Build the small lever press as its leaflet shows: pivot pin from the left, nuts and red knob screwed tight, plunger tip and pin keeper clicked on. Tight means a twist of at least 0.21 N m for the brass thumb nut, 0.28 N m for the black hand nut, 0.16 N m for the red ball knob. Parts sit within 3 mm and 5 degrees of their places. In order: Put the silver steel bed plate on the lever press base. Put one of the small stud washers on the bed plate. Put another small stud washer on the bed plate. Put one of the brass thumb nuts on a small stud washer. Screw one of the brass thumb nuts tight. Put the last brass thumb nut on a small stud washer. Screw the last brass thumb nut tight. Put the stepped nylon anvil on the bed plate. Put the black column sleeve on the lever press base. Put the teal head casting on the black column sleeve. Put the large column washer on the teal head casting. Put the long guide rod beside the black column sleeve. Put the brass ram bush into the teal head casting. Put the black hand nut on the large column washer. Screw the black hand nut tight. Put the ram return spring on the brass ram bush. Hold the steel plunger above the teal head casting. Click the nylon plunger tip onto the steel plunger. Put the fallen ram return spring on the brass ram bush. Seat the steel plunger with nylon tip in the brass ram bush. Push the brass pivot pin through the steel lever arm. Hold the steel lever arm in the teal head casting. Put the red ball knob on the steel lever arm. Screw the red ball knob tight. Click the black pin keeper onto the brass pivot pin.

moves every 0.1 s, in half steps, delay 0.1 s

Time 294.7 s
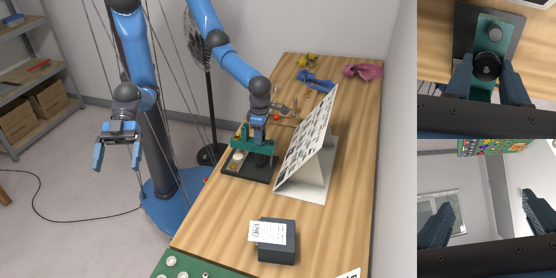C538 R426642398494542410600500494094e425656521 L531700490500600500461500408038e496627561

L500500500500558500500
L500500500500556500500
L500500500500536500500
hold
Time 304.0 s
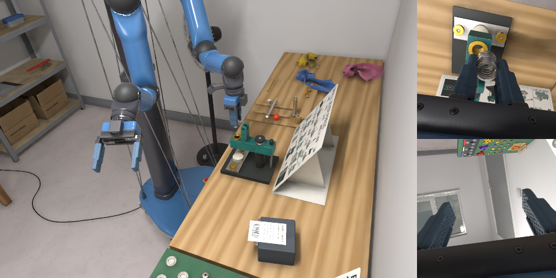C538 R426642398494542410600500494094e425656521 L508688502500600500541499591027e483644577

L496532494
L500518500
hold
hold
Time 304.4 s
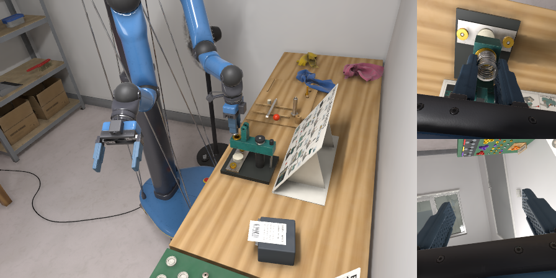C538 R426642398494542410600500494094e425656521 L508693500500600500541500591027e482643576

L500500500
hold
L505504498499500502500
L509506495501500503500
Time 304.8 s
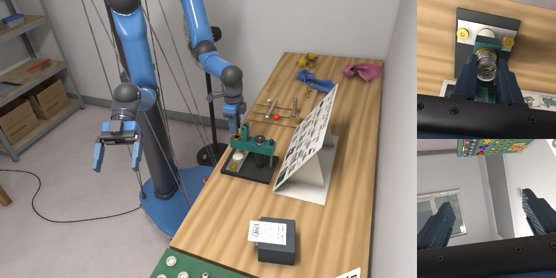C538 R426642398494542410600500494094e425656521 L508693500500600499541500591027e482643576

L506510496
L504514497
L503512499
L500508500
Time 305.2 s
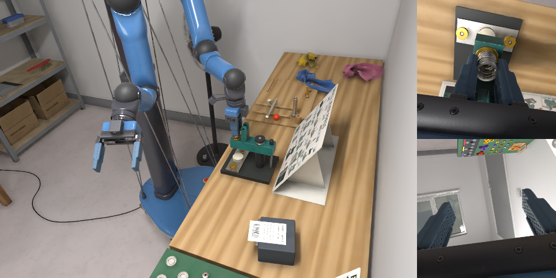C538 R426642398494542410600500494094e425656521 L509696499499600500541500591027e483642575

hold
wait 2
L500500500500500500510
hold
hold
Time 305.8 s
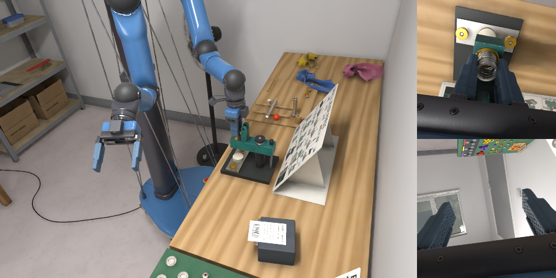C538 R426642398494542410600500494094e425656521 L509697499499600500541500591027e483642575

hold
hold
hold
L500492500
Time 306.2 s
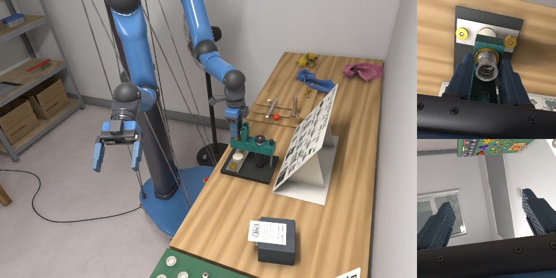C538 R426642398494542410600500494094e425656521 L509697499499600500541500591037e483642575

L500480500
L500462500
L500442500
L505434507
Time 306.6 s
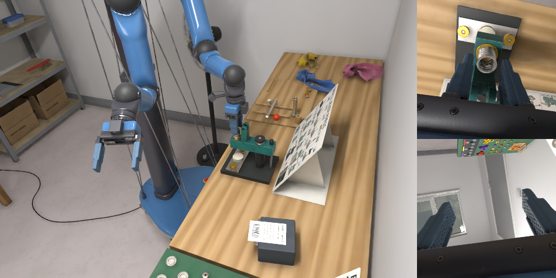C538 R426642398494542410600500494094e425656521 L509691499499600500541501591037e484642574

L516440517
L534460534
L553486555
L570508572
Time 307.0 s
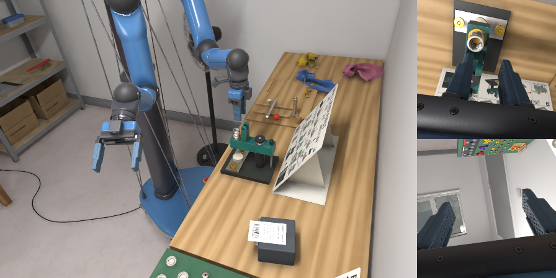C538 R426642398494542410600500494094e425656521 L515680505499600500541501591037e485642575

L579522580
L581528581
L581530581
L581530581
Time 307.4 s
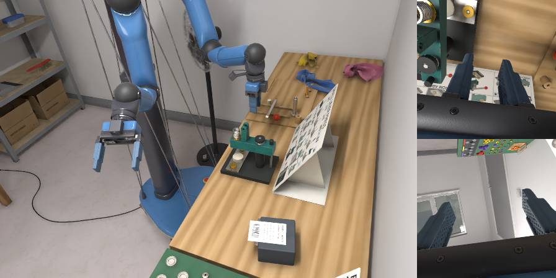C538 R426642398494542410600500494094e425656521 L532685522499600499541501591037e489646586

L579530580
L581530581
L580530583
L580530583
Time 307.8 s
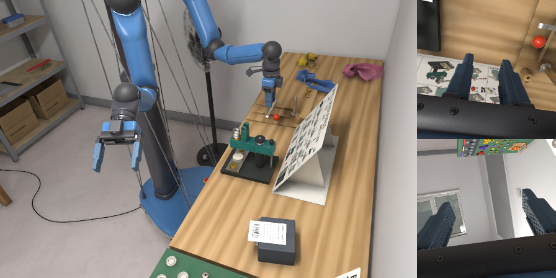C538 R426642398494542410600500494094e425656521 L549692541499600499541501591037e493648595

L581530581
L581530579
L581530579
L578528578
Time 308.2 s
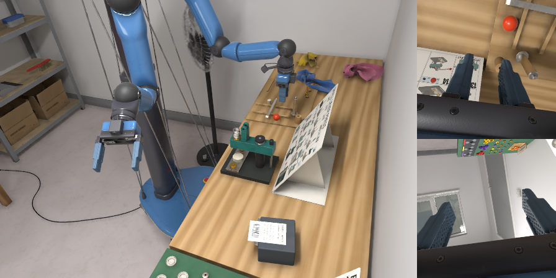C538 R426642398494542410600500494094e425656521 L567699559499600499541501591037e499648600

L573526573
L562522561
L542514542
L524508523
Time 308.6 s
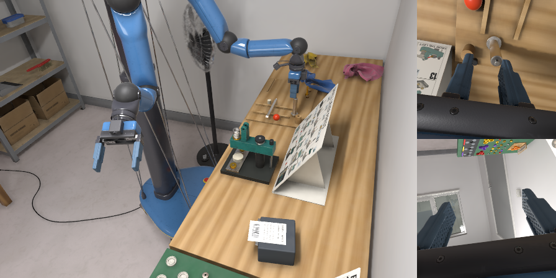C538 R426642398494542410600500494094e425656521 L582704574499600499541501591037e507645604

L509502509
hold
L498498499501498498500
hold
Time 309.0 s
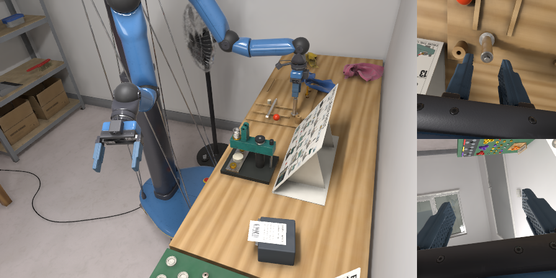C538 R426642398494542410600500494094e425656521 L584705576500600500541500591037e509645605

hold
L502514501500500500497
L502528501
L500540500
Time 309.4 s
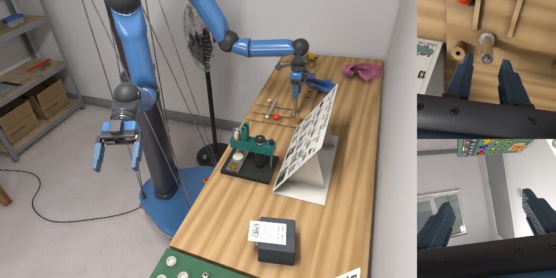C538 R426642398494542410600500494094e425656521 L584707576500600500540500592037e509645605

L500546500
L500536500
L500522500
L499510502
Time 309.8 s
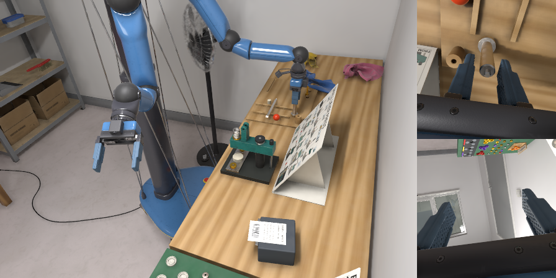C538 R426642398494542410600500494094e425656521 L584715576500600500540500592034e510644604

hold
hold
hold
L500500500500502500466
hold
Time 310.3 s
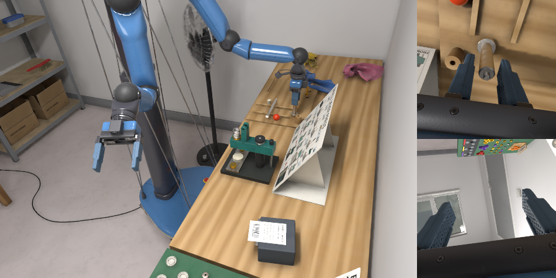C538 R426642398494542410600500494094e425656521 L584716577500600500540500592034e510644604

hold
hold
hold
hold
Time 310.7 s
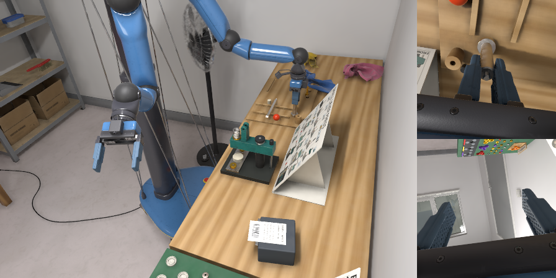C538 R426642398494542410600500494094e425656521 L584716577500600500541500591020e510644604

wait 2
R517502511505494494460 L500486500
R540506524513486486460 L499470497
R568512539521476479460 L494448488495500502500
R592518553530466470500 L485434475487500505500
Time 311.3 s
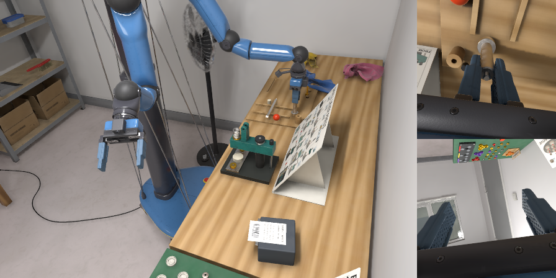C538 R430643400501547412600495498094e425656521 L584714576500600500541500591019e509644604

R607520563537460465467 L470432448472498511500
R615520569538458463500 L452438419459500520500
R618522573539458461500 L442446401450500525500
R618524573541456462500 L438452390443500526500
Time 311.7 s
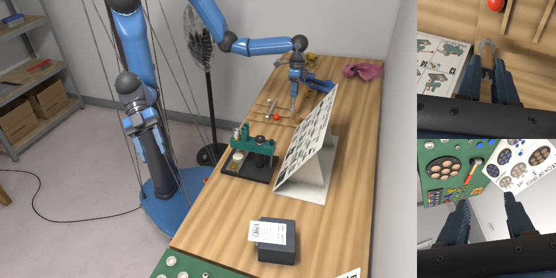C538 R453647414536562431593469521048e425656520 L577700565492598480540522589019e508645605

R615524574541456462500 L433452385440500527500
R613524575539458461500 L433448385440500528500
R610526576539458461500 L435446386440500528500
R607530576539458461500 L436446389440500528500
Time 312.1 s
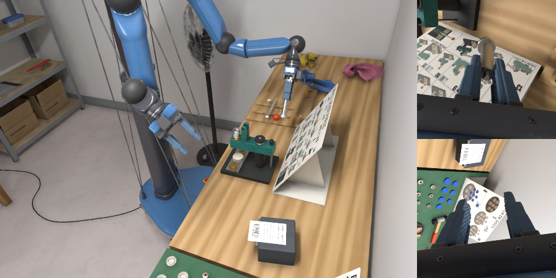C538 R478653431571563467570437533048e425656518 L564689540474577441531564570019e505647605

R604532575539458461500 L436444389438500528500
R603532572538458463500 L437446392438500528500
R601534571538460463500 L439450397442500528500
R597534569537462465500 L446454409448500526500
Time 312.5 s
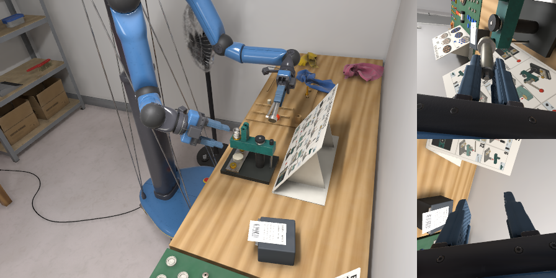C538 R501660448590543510539412528048e426656516 L550678516462536415515593532019e501648603

R593534570535462464500 L460464432457498519500
R589534570532464467500 L474478456472498513500
R576528568526472475500 L487488480486500506500
R560518565519482483500
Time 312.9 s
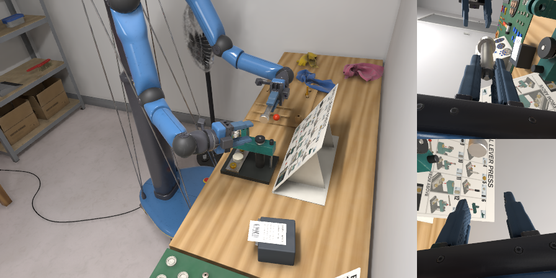C538 R522668463589512544509401509048e432655508 L541671500460502408501600502019e501647597

R538508550512490490500
R519502534 L499498502
R506500516 L498498499497500501500
hold
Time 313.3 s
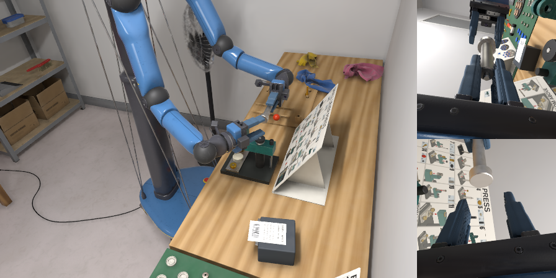C538 R531670474585500552500400500048e435654507 L541670500460501408501600500019e501646597

hold
hold
R504500506
R506502514
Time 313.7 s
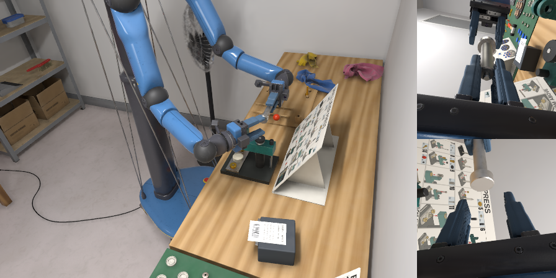C538 R531670475585500552500400500048e435654507 L541670499460500408500600500019e502646597

R509502522498502499500
R511500528 L499496502
R512500530
R511500528
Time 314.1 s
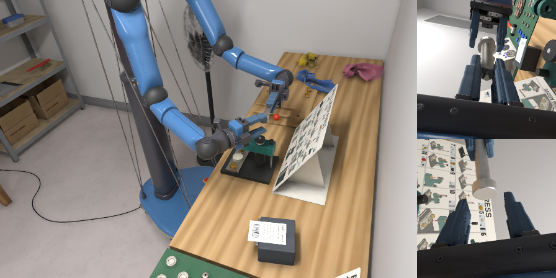C538 R533671479586500551500400500048e434655510 L541670499460500408500600500019e502646597

R508500520
R505498513501500498500
hold
R499500502
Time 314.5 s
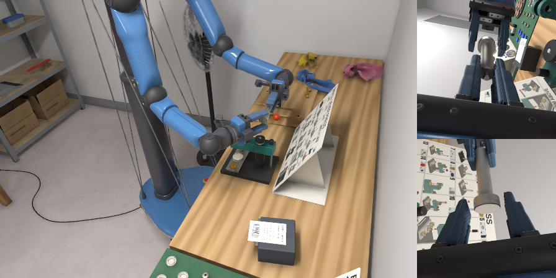C538 R535671484586499551499400500048e433655512 L541670499460500408500600500019e501646597

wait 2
R500498500500500500460
R500498500500500500460
R500500500500500500460
R499500502
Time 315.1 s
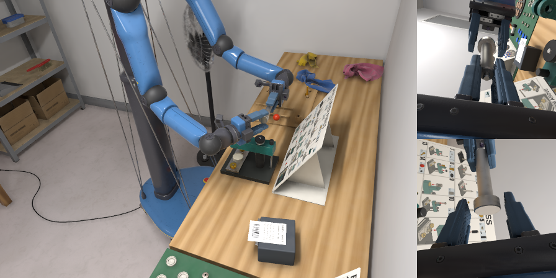C538 R535671484586499551499400500048e433655512 L541670499460500408500600500019e501646597

R499498502500500500460
R499500502500500500467
hold
hold
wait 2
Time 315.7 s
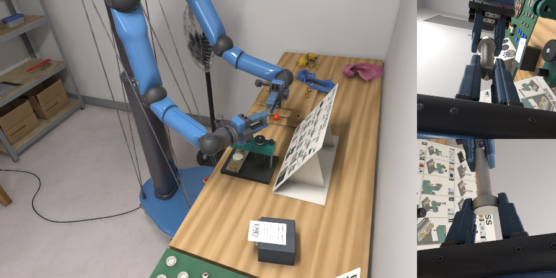C538 R535671484586499551499400500033e433655512 L541670499460501408500600501019e501646597

hold
L500498500499500502512
hold
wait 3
R498496499500500500500 L497500501
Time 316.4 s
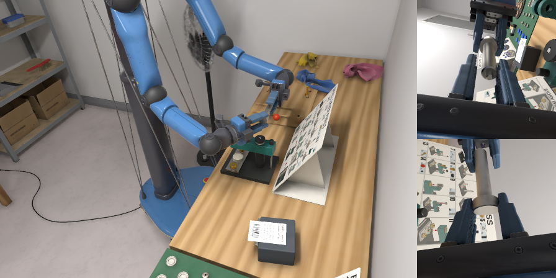C538 R535671484586500551499400500033e433655512 L541670499460500408500600500031e502646597

L501500507
L506498519
R496494498496502503500 L513500537501500498500
R489486495487502509500 L519504556502500496500
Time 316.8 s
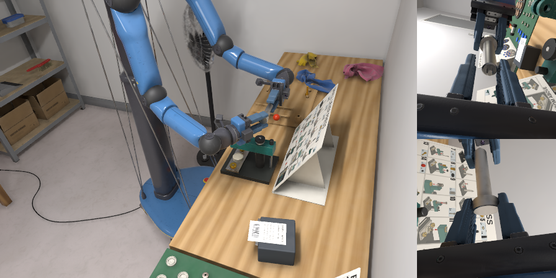C538 R535671484586500551500400501033e433655512 L542670502460500408500600500031e502646598

R480476490472504516500 L523510576505500489500
R468466483456506526500 L522518593509502478500
R456456476446508534500 L516528605514504467500
R450452469442508536500 L510538612520506459500
